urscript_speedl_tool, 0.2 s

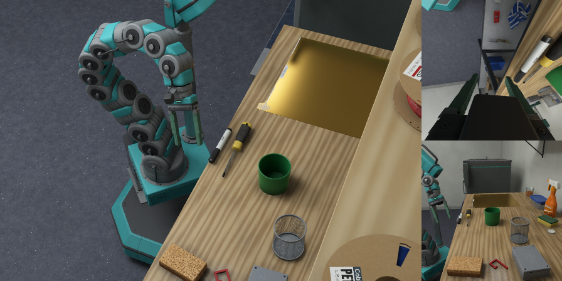R -121 1417 1180, 11 83 -55, 90 -32 -30, 63. Camera 2317, -3 77 64, 100 4 0

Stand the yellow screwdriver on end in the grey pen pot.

speedl(in_tool([0.059, 0.191, -0.166, -0.49, 0.52, 0.42]), a=5)
rq_move(118)
